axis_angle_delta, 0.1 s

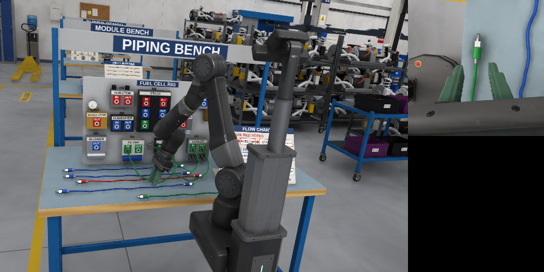R 356 246 77, -7 39 -92, 99 17 0, 33. Base. Camera -1044 588 753, 89 -35 -30, -34 -94 11

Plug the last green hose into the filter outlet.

position: -0.2 1.2 -2.8; rotation: -0.75 0.24 0.62 0.4
base: 0.0 0.0 0.0
